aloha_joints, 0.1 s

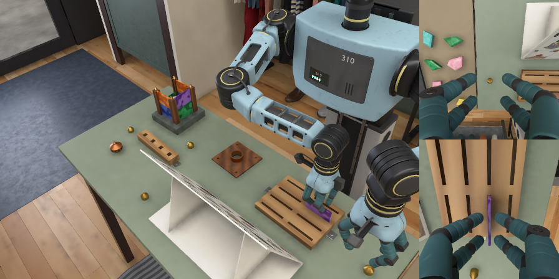R joints 79 -7 -94 89 -101 87 97, 325 133 80, 0 0 -100, -100 0 0, 14, tips 19 -15 131, 19 16 131, -19 15 132, -19 -15 131. L joints 99 63 -84 98 -84 103 -55, 476 324 251, 0 0 -100, 0 -100 0, 34, tips 19 25 131, 19 -25 131, -19 -25 131, -19 25 131. Torso joints 725. Base. Camera 902 434 895, -45 -59 -67, -74 67 -10
[1.732, 1.107, -1.469, 1.704, -1.466, 1.804, -0.958, 0.30, 0.019, 0.025, 0.131, 0.019, -0.025, 0.131, -0.019, -0.025, 0.131, -0.019, 0.025, 0.131, 1.383, -0.130, -1.643, 1.553, -1.756, 1.522, 1.695, 0.13, 0.019, -0.015, 0.131, 0.019, 0.016, 0.131, -0.019, 0.015, 0.132, -0.019, -0.015, 0.131, 0.725, 0.000, 0.000, 0.000]

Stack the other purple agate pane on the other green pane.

[1.732, 1.108, -1.469, 1.704, -1.466, 1.804, -0.958, 0.30, 0.019, 0.025, 0.131, 0.019, -0.025, 0.131, -0.019, -0.025, 0.131, -0.019, 0.025, 0.131, 1.355, -0.131, -1.677, 1.538, -1.782, 1.489, 1.689, 0.12, 0.019, -0.013, 0.131, 0.019, 0.013, 0.131, -0.019, 0.012, 0.131, -0.019, -0.012, 0.131, 0.725, 0.000, 0.000, 0.000]
